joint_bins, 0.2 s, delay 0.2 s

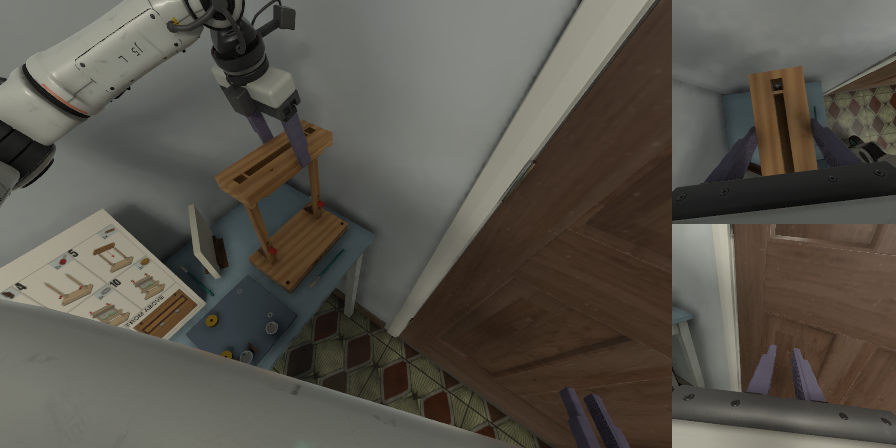R joints -60 -2 29 120 -53 27 -111, 267 -377 832, 96 -1 -29, -1 -100 0, 26. L joints 79 45 -62 98 -101 98 26, 532 221 1037, 23 -10 -97, -38 -92 0, 86. Torso joints 392. Base. Head 14 53. Camera 143 18 1353, 59 15 -80, 25 -97 0

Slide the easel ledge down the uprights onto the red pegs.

128 128 128 128 128 128 128 53 126 128 127 128 126 126 128 151 128 128 128 128 128 128
